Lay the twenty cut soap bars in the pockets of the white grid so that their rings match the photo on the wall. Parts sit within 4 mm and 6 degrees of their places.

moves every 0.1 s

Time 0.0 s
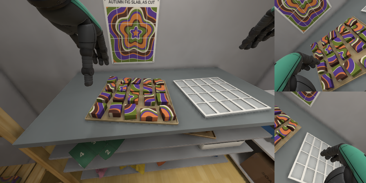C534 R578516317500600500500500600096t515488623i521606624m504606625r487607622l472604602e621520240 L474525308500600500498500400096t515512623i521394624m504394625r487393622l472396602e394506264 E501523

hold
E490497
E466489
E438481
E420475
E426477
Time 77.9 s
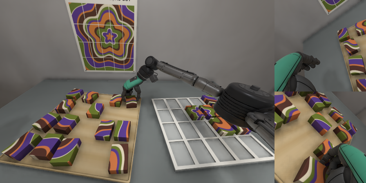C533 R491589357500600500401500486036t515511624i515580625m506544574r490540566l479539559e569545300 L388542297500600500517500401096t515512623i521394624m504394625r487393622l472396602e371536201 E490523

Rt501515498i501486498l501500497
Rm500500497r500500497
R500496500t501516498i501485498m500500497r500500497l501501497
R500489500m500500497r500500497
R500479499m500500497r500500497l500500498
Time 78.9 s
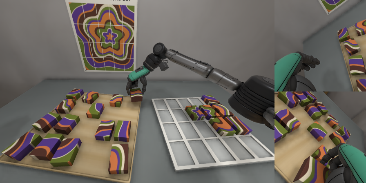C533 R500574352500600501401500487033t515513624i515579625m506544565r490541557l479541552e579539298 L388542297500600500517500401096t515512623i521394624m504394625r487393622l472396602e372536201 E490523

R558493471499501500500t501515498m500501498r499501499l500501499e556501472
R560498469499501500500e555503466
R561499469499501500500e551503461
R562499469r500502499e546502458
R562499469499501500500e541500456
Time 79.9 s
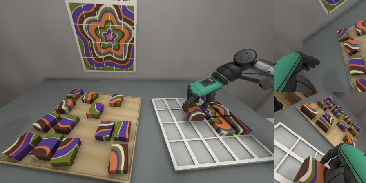C533 R560573323499600501400499490034t515513624i515579625m506545563r490543556l478542551e621539255 L388542297500600500517500401096t515512623i521394624m504394625r487393622l472396602e371536201 E490523

R538510480
R527512487499500499500
R516510493
R507505497
hold
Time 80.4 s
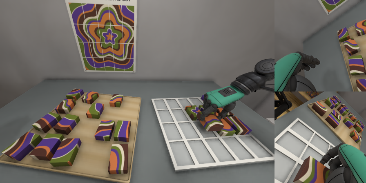C533 R573578317500600500400500491034t515513624i515579625m506545563r490543556l478542551e625538245 L388542297500600500517500402096t515512623i521394624m504394625r487393622l472396602e371536201 E490523

hold
R499506499500499500500
R499512499
R500517499500499500500
R500517500
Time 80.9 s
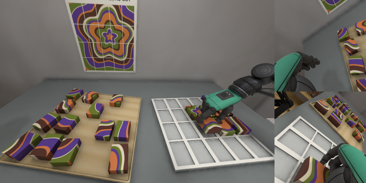C533 R572582316500600500401500490034t515513624i515579625m506545563r490543556l478542551e625538245 L388542297500600500517500401096t515512623i521394624m504394625r487393622l472396602e371536201 E490523

R500515500
R500512500
R500509500
R500506500
R500503499
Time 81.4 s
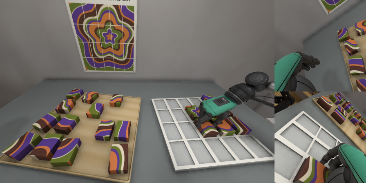C533 R572588317500600500401500489034t515513624i515579625m506545563r490543556l478542551e625538245 L388542297500600500517500401096t515512623i521394624m504394625r487393622l472396602e371536201 E490523

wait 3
Rt500511499i501489499
Rt500504500i500496500
Rt500499500i500501500
Rt500499500i500501500
Rt500498500i500502500
Rt500498500i500502500
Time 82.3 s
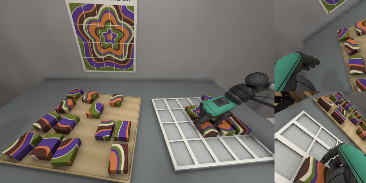C533 R572588316500600500401500489037t515511624i515581625m506545563r490543556l478542551e625538245 L388542297500600500517500402096t515512623i521394624m504394625r487393622l472396602e371536201 E490523

Rt500498500
Rt500498500
R500498500
R500492500
R498483500
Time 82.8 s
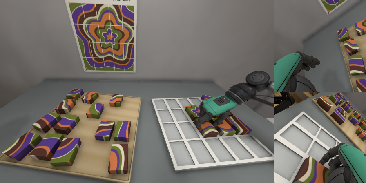C533 R572587316500600500401500489039t515509624i515583625m506545563r490543556l478542551e625538245 L388542297500600500517500402096t515512623i521394624m504394625r487393622l472396602e371536201 E490523

R491476499t500501500m500499505r500498504l500499501
R481474499500501500500m500498507l501498505
R465478498500502500500m500498508r500498507l500499504
R450485498500503500500m500500506r500500504l500499503
R437492497500503500500m500501504r500500502l500500502
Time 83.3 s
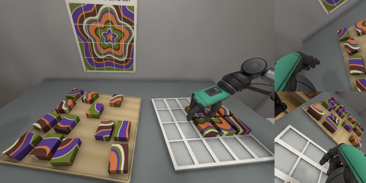C533 R556576316500600500400500492038t515510624i515583625m506543572r490541562l478540556e624538249 L388542297500600500517500402096t515512623i521394624m504394625r487393622l472396602e371536201 E490523

R431497497500504501500r500500502
R428499496500504501500l501500502e485502537
R427500496500504501500m500500501r500500502e480500541
R427499497501504500500r500500502l500500502e476500544
R427500496501505501500l500500502e469501546
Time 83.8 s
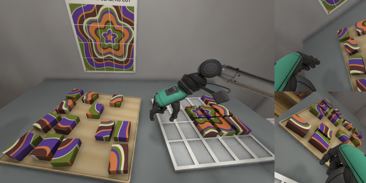C533 R520576313501600500400501499038t515510624i515583625m506544574r490541565l478540558e615540269 L388542297500600500517500402096t515512623i521394624m504394625r487393622l472396602e371536201 E490523

R427500497501505501500r500499501e462500547
R427500497500504501500e456498546
R427501496500504501500e451496543
R429502496501504501500
R436504497501504501500
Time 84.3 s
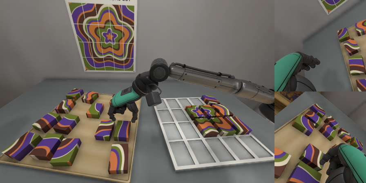C533 R483576311500600500400500506038t515510624i515583625m506544574r490540566l478539559e592538291 L388542297500600500517500402096t515512623i521394624m504394625r487393622l472396602e371536201 E490523

R446509498501503500500
R460512499501503500500
R473514499e477501509
R487510500
hold
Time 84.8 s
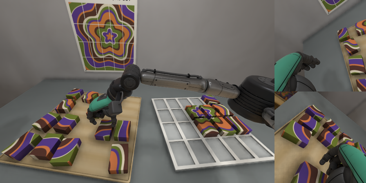C533 R468581310500600500400500509038t515510624i515583625m506544574r490540566l478539559e576539299 L388542296500600500517500401096t515512623i521394624m504394625r487393622l472396602e372536201 E490523

hold
hold
R501506501t500498500i501503500
R500513502500499500500
R500516502i500502500
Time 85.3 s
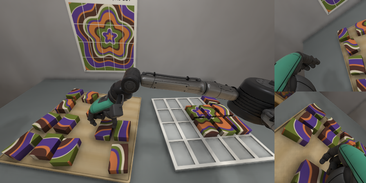C533 R468585311500600500400500509041t515509624i515585625m506544574r490540566l478539559e576540299 L388541296500600500517500401096t515512623i521394624m504394625r487393622l472396602e371536201 E490523

R500514501
R501511500
R501509499
hold
R500501500t500499500
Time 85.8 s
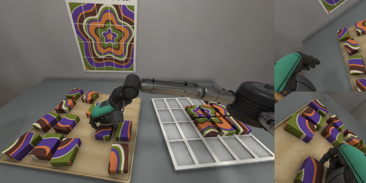C533 R468589311500600500400500509041t515508624i515585625m506544574r490540566l478539559e576543299 L388541296500600500517500401096t515512623i521394624m504394625r487393622l472396602e371536201 E490523

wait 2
Rt500505500i500495500
hold
Ri500495500
Rt500504500i500496500
Rt500502500
Rt500508499i501491499m500500497r500500498l501500498
Rt501514499i502486499r500500497
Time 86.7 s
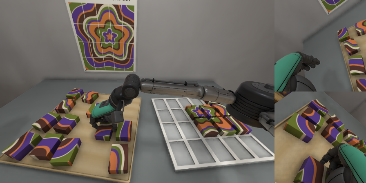C533 R468589311500600500400500509034t515512624i515580625m506544574r490540565l479539559e576542299 L388541296500600500517500401096t515512623i521394624m504394625r487393622l472396602e371536201 E490523

Rm500500497l501500497
R500495500t501516498i501485498m500500497r500500497
R500488500i501485498m500500497r500500497l500500498
R501477500500501500500m500500497r500500497l500500498
R503468501500503500500t501515498m500500497r500500497l500500498e503484499
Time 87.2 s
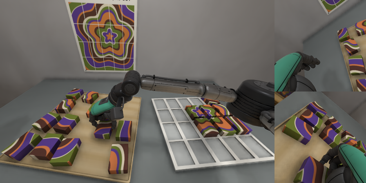C533 R468585311500600500400500509033t515514624i515579626m506544568r490540561l479540555e576541299 L388542296500600500517500401096t515512623i521394624m504394625r487393622l472396602e371536201 E490523

R510465505500510500500e511479496
R521469511500521500500t501514498m500500497r500501497l500501498
R532479517499532500500
R538489521500539500500i501486498m500500497l500501498
R540496522500541500500
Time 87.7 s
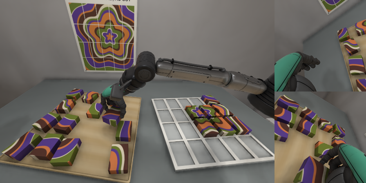C533 R480572318500600500412500548033t515513624i515579626m506544564r490541557l478541552e586533295 L388542297500600500517500401096t515512623i521394624m504394625r487393622l472396602e371536201 E490523

R540498522500542500500m500501498r499501499l500501499
R540499523500542500500l500501499e516493490
R541500523500542499500t501513499r500502499e511491492
R541500523500542499500
R541499522500543499500
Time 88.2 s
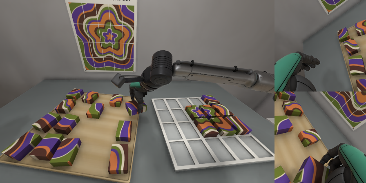C533 R500572329499600500467500594034t515513624i515579625m506545563r490542556l478542551e594530289 L388542297500600501517501401096t515512623i521394624m504394625r487393622l472396602e371536201 E490523

R540500522500543499500
R540500523500543499500
R541500523500542499500e494496503
R541500523500542499500e495496503
R541500523500542499500e492499505
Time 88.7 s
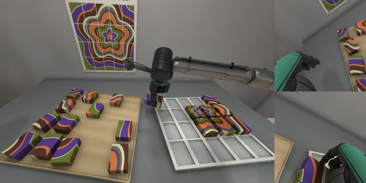C534 R521572341499600500540500592034t515513625i515579625m506545563r490543556l478542551e593528290 L388542296500600500517500402096t515512623i521394624m504394625r487393622l472396602e371536201 E490523

R540500522499543499500e490499506
R540502522499543499500e490489504
R540501522500542499500e487478503
R538503521500540499500e486475502
R534505519500536500500e484478503
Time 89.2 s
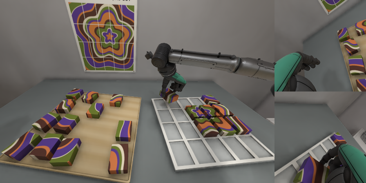C533 R541573352500600500591500541034t516513625i515579625m506545563r490543556l478542551e587522292 L388542296500600500517500402096t515512623i521394624m504394625r487393622l472396602e371536201 E490523

R528509515500529500500e485487504 Le500498498
R520512511500521499500e490497504
R512512506500512499500
R505505503
R501500501500501500500
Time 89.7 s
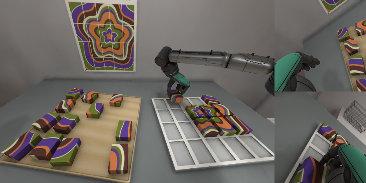C534 R550577357500600500600500509034t516513625i515579625m506545563r490543556l478542551e583520293 L388541296500600500517500401096t515512623i521394624m504394625r487393622l472396602e371536201 E490523

R500499499
hold
R500503499
R501509498500499500500
R502515498
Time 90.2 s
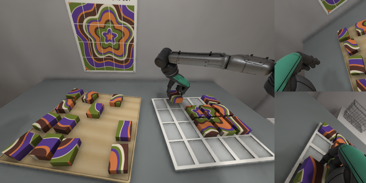C533 R550579357500600500600500510034t516513625i515579625m506545563r490543556l478542551e583521293 L388542296500600500517500401096t515512623i521394624m504394625r487393622l472396602e371536201 E490523

R502517499500499500500
R500516500
R499514499
R499510499
R500507500
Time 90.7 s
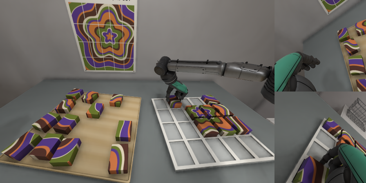C533 R551587357500600500599500510034t516513625i515579625m506545563r490543556l478542551e583524294 L388542296500600500517500401096t515512623i521394624m504394625r487393622l472396602e371536201 E490523

R500504500
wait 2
R500501500t500507499i500493499
Rt499500500i500499500
Rt500499500i500501500
Rt500498500i500502500
Rt500498500i500502500
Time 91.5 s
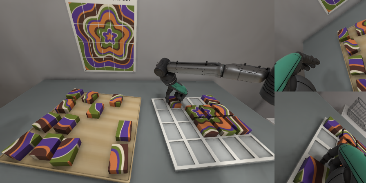C533 R551588357500600500599500510037t515511624i515581625m506545563r490543556l478542551e583525294 L388542296500600500517500401096t515512623i521394624m504394625r487393622l472396602e371536201 E490523

Rt500497500i500503500
Rt500497500i500503500m500500501
Rt500498500m500499505r500497503l500500503
Rm500498507r500498506l501498505
Rt500501500m500498508r500499505l500499503
R500495500t500501500m500500506r500500503l501498505
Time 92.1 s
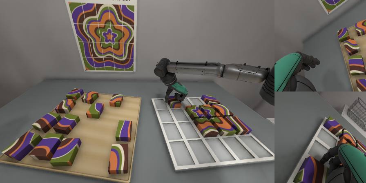C533 R551588357500600500599500510040t515508624i515584625m506543569r490540561l478540555e583525294 L388541296500600500517500401096t515512623i521394624m504394625r487393622l472396602e371536201 E490523

R500488500m500501504r500500502
R500479500e499489498
R501471499m500500502r500500502l500500502
R500461499500499500500m500500501r500500502
R501453499e498474492
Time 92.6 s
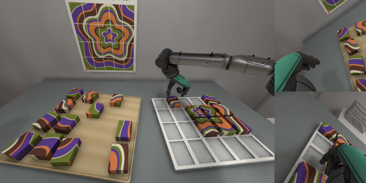C534 R551577357500600500599500511040t515509624i515584625m506543574r491540564l479539559e584520293 L388541296500600500517500401096t515512623i521394624m504394625r487393622l472396602e371536201 E490523

R502445498500497500500r500500502e497467489
R503437496500494500500e498463485
R505434493500489500500e505468481
R509434490500482500500e514474477
R514447485500474500500
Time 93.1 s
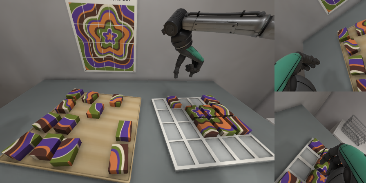C533 R553546354500600500596500526040t515509624i515584625m506544574r491540566l479539560e586504284 L388542297500600500517500401096t515512623i521394624m504394625r487393622l472396602e372536201 E490523

R518465481500467500500
R520483478500463500500
R521494477500461500500
R521498477500460500500
R521500478500460500500
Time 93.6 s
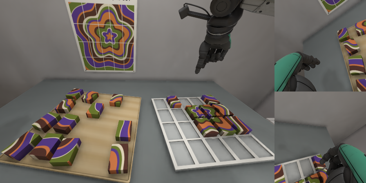C533 R562536344500600500562500579040t515509624i515584625m506544574r491540566l479539560e608510268 L388541296500600500517500401096t515512623i521394624m504394625r487393622l472396602e371536201 E490523

R520501478500461500500
R520502478500461500500
R519503479500463500500
R518506481500468500500
R514510485500474500500
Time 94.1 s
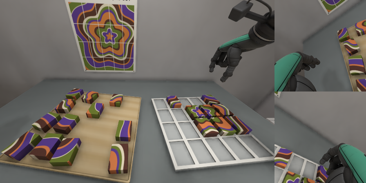C533 R572537333499600501502499600040t515509624i515584625m506544574r491540566l479539560e622530252 L388541296500600500517500401096t515512623i521394624m504394625r487393622l472396602e371536201 E490523

R510513489499481499500
R506511494499488499500
R503506497
hold
hold
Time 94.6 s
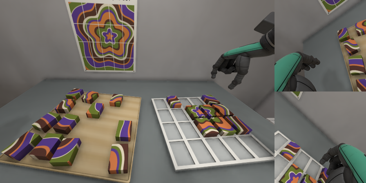C533 R575542330500600500482500598040t515509624i515584625m506544574r491540566l479539560e624536247 L388541296500600500517500401096t515512623i521394624m504394625r487393622l472396602e371536201 E490523

hold
B500498496
B501490485
B501480469
R504501501500500501500 B501469452
L507498501499500501500 B500461439
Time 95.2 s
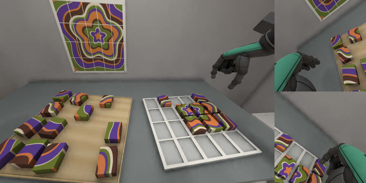C533 R575541330501600500482500598040t515509624i515584625m506544574r491540566l479539560e625536247 L388542296501600501517500402096t515512623i521394624m504394625r487393622l472396602e373536201 E490523

L505498500 B500455431
B500453427
B500454427
B500457431
B501463440
